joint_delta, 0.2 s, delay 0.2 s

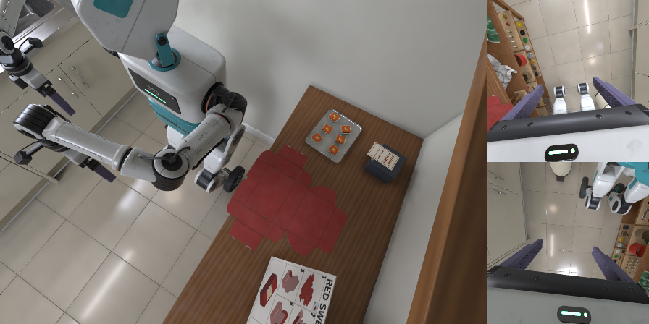R joints -9 126 26 118 127 -85 37, 347 -320 1011, 0 0 -100, 0 100 0, 128. L joints 108 8 -79 78 -75 107 -106, 440 -6 1036, 0 0 -100, 0 -100 0, 128. Torso joints 277. Base. Camera 434 521 1785, -34 -19 -92, -57 82 4

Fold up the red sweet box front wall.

R499501501499501500500500 L499502500503501500501500 B608508584
